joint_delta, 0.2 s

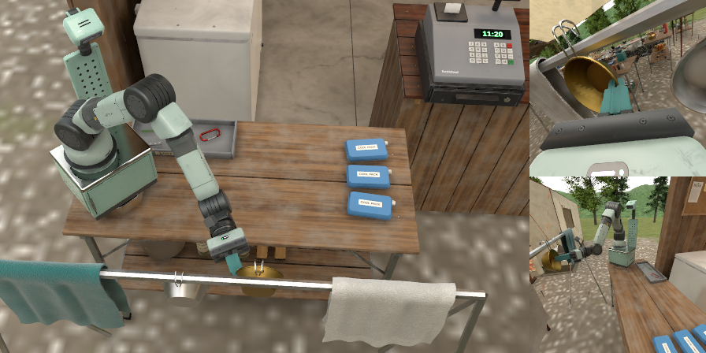R joints -26 45 -17 100 -134 54 -5, 693 2 378, 92 -39 -2, -38 -90 -19, 2. Camera 1182 -357 1610, -44 40 -80, 66 75 0

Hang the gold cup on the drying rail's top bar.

R516513498481486490508498
